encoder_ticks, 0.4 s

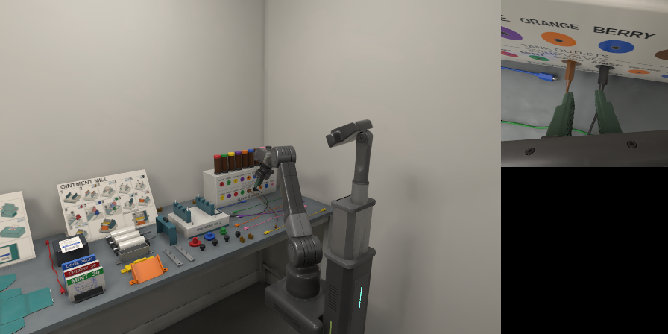R joints 22 45 48 16 66 -40, 713 -270 106, 44 10 -89, 24 -97 0, 24. Torso joints 319. Base. Camera -720 867 732, 77 -58 -27, -60 -80 -1
2299,2556,2590,2236,2802,1595,24,319,0,0,2048

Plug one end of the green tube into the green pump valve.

2284,2527,2625,2294,2856,1414,24,319,0,0,2048
